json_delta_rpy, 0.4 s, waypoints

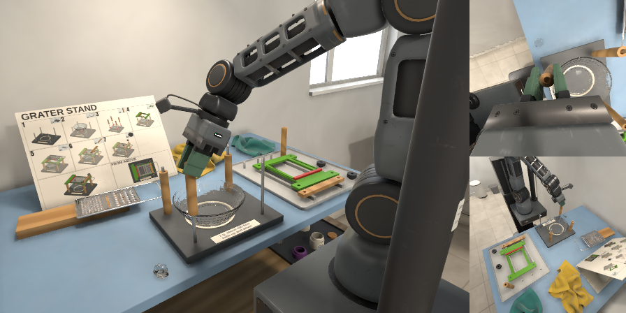R 360 213 1058, 8 50 -86, 99 -14 1, 21. Base. Camera -163 477 1305, 76 -54 -36, -59 -81 -2

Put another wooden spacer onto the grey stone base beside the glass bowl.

{"arm": {"position": {"x": 0.0, "y": 0.0, "z": -70.0}, "rotation": {"roll": -0.1, "pitch": 0.5, "yaw": -0.1}, "grip": 0.00}, "base": {"forward": 0.1, "left": 0.0, "turn_left": 0.0}}
